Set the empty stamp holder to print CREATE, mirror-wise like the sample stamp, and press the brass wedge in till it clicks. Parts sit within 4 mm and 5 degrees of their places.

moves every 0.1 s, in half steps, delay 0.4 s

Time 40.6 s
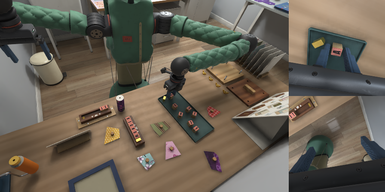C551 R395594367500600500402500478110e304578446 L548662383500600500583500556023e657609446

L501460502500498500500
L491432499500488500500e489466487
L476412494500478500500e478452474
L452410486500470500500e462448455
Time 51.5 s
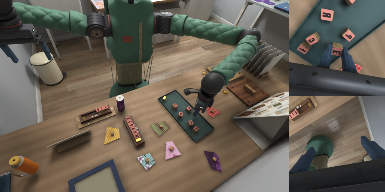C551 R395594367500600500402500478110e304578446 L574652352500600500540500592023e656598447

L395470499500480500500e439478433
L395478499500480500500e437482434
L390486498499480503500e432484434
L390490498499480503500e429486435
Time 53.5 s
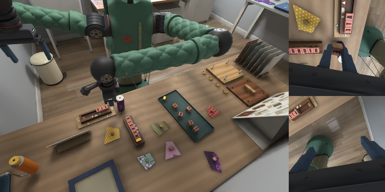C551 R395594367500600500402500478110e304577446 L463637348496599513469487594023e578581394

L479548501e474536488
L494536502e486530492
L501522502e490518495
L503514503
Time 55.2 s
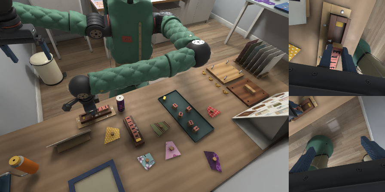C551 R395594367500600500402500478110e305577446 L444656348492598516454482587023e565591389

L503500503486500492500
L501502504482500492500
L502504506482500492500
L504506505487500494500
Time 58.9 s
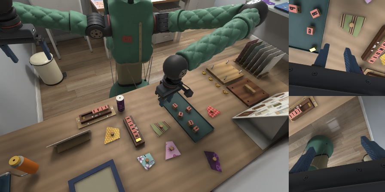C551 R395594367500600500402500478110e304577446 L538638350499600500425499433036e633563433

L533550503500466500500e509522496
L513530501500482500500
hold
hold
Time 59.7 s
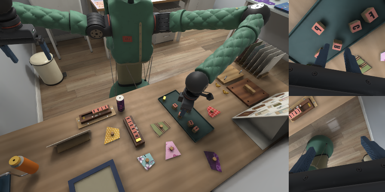C551 R395594367500600500402500478110e304578446 L558654351500600500465500406036e642569441

L497528499500502500500
L498534501
L501528502
L501514504
hold
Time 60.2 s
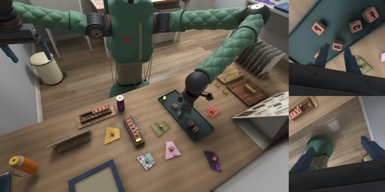C551 R395594367500600500402500478110e304578446 L558657350500600500465500406036e642570439

hold
hold
L503498501500500500484
hold
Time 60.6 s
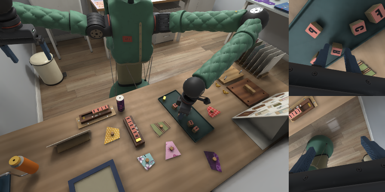C551 R395594367500600500402500478110e304578446 L557662350500600500464500407036e642572438

hold
hold
L501490502
L501474502498500501495e492490496
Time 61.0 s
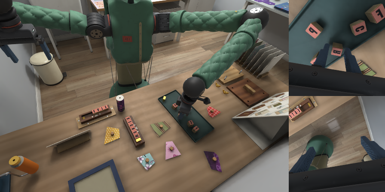C551 R395594367500600500402500478110e304578446 L558662350500600501464501407023e642572438

L492454501498506501500
L471434502500522500500
L447434501500538500500
L420452498500550500500e451484454
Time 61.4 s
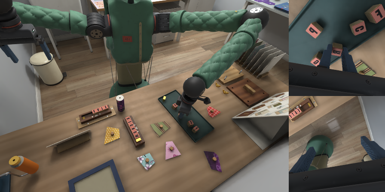C551 R395594367500600500402500478110e304578446 L558660350500600500464500407023e642571439

L401472497500556500500e437490440
L392486496500560500500e432502434
L392494498500560500500e432510432
L390498498500560500500e430512432
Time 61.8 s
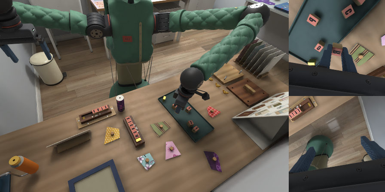C551 R395594367500600500402500478110e304578446 L547648350500600500442500419023e637566435

L392496498498558501500e427514436
L392498498499558503500e425520436
L392498498501560502500e424520439
L390498498500560504500e424526441
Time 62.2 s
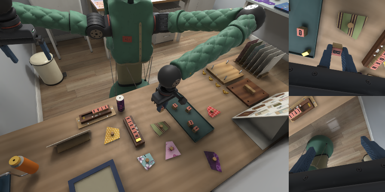C551 R395594367500600500402500478110e304577446 L523647348501600500413501452023e623566422

L390498498499558509500e428532446
L390498498500558511500e426538446
L389496499502560510500e423538448
L390496498502558510500e416542448
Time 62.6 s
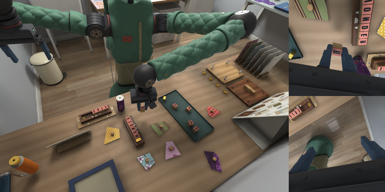C551 R395594367500600500402500478110e304577446 L500647347499600500400499493023e608569411

L391496500504558509500e413544451
L394498501504558509500e408546453
L391498500505560509500e400546456
L394498501505558507500e395546460
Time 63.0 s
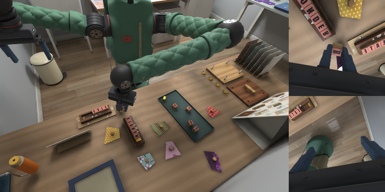C551 R395594367500600500402500478110e304577446 L476647346493600503407492536023e592575400

L398504502505556507500e393546465
L417512501503550503500
L442522500501538502500
L473526502
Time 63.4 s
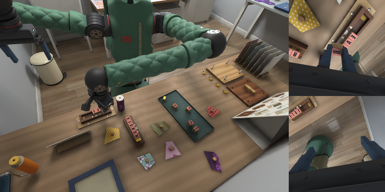C551 R395594367500600500402500478110e304577446 L452647346490599511432485572023e573583392

L494526502
L503518503
L503512503500500500500
L501504502
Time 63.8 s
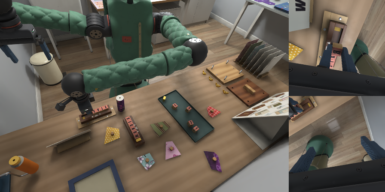C551 R395594367500600500402500478110e305577446 L439652345492598516454483587023e559589388

hold
hold
hold
hold
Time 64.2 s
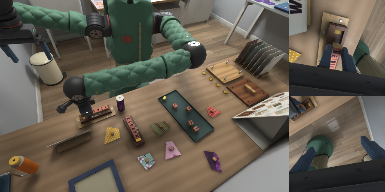C551 R395594367500600500402500478110e305577446 L439655345492598516454483587023e559592388

hold
L501496504
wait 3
L503500503
L505504502
L505506502
L503506503e490508497
L503504501497502499500
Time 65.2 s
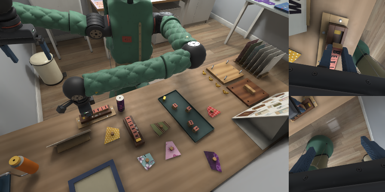C551 R395594367500600500402500478110e305577446 L439655346492598515454483587023e560591388

L503500501495502498500
L503500503490500495500
L501500504485500493500
L502502506482500492500
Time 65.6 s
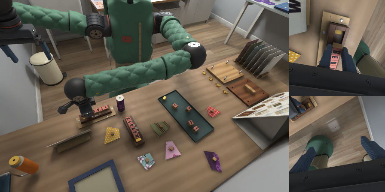C551 R395594367500600500402500478110e305577446 L440657346492599515454483587023e560591388

L502504506482500492500
L504506505487500494500
L504506505
L506502504
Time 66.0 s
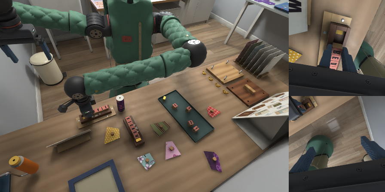C551 R395594367500600500402500478110e305577446 L440657346496600507454492589023e559587388

hold
hold
L501498504500500500510
L501498504500500500507
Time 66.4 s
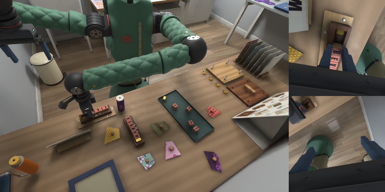C551 R395594367500600500402500478110e305577446 L440659347500600500454500589023e559586389

hold
hold
L501496502
L501484502e485496499
L503468501500498500500
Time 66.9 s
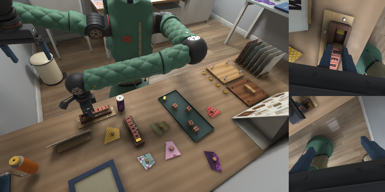C551 R395594367500600500402500478110e305577446 L440659347500600500454500589030e559586389

L528456500500480500500
L566458499500454500500
L597468496500436500500e571476518
L609482493500428500500e579474524
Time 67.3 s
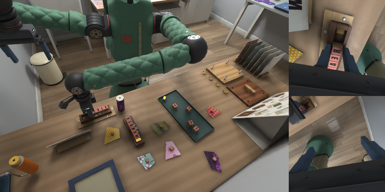C551 R395594367500600500402500478110e305577446 L440657347500600500453500589030e559583389

L609492495500428500500e577482524
L607494496500430500500e576488525
L609498495500430500500e574490528
L609496493500430500500e573490530
